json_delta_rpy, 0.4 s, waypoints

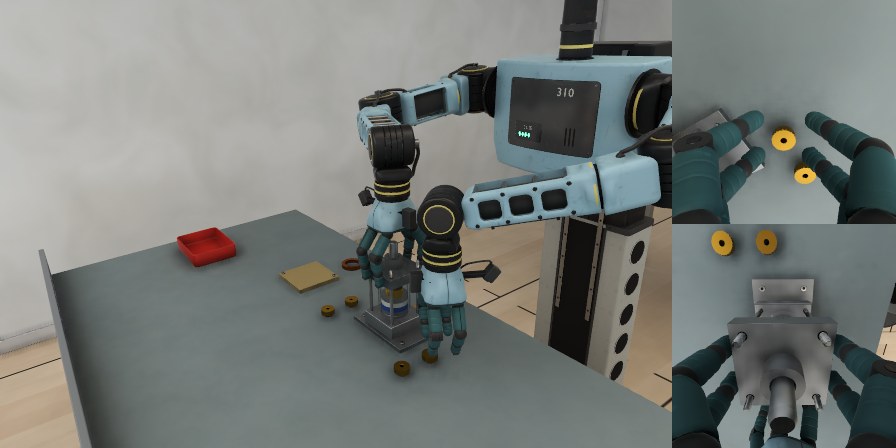R 521 -3 122, 0 0 -100, -100 1 0, 74, tips 19 -46 131, 19 44 131, -19 44 132, -19 -46 132. L 526 119 43, 0 0 -100, 51 86 0, 34, tips 18 25 131, 19 -25 131, -19 -25 131, -19 25 131. Base. Camera 1025 622 530, -49 -79 -37, -83 55 -6

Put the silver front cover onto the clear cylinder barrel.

{"right": {"position": {"x": 0.4, "y": -0.3, "z": -5.7}, "rotation": {"roll": -0.1, "pitch": 0.0, "yaw": 0.0}, "grip": 0.79, "thumb": {"thumb_x": 0.0, "thumb_y": -8.0, "thumb_z": -0.2}, "index": {"index_x": 0.0, "index_y": 9.6, "index_z": 0.3}, "middle": {"middle_x": 0.0, "middle_y": 9.3, "middle_z": -0.2}, "ring": {"ring_x": 0.0, "ring_y": -8.1, "ring_z": 0.1}}, "left": {"position": {"x": 1.0, "y": -0.1, "z": -0.4}, "thumb": {"thumb_x": 0.0, "thumb_y": 0.1, "thumb_z": 0.0}, "index": {"index_x": 0.0, "index_y": -0.1, "index_z": -0.1}, "middle": {"middle_x": 0.0, "middle_y": 0.5, "middle_z": 0.3}, "ring": {"ring_x": 0.0, "ring_y": -0.2, "ring_z": 0.1}}, "base": {"forward": -0.1, "left": 0.0, "turn_left": 0.0}}
